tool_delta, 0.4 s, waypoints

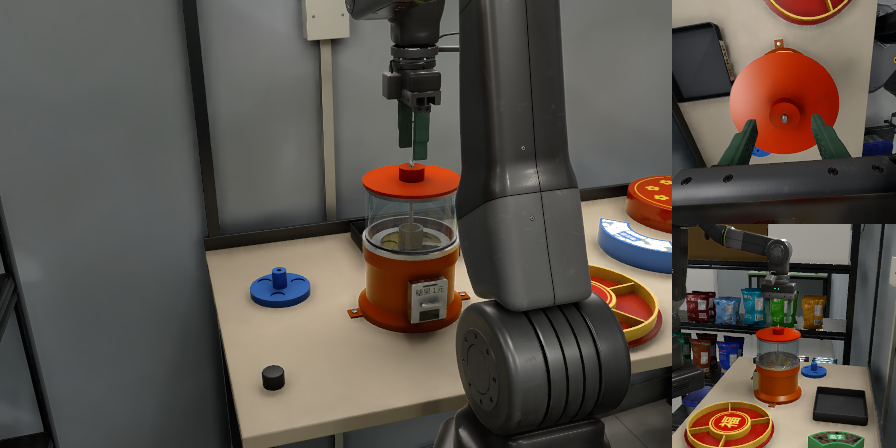R 111 282 990, 0 100 0, 21 0 -98, 62. Camera 1364, -1 38 92, 100 3 0

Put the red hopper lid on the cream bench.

R499500535500500500500
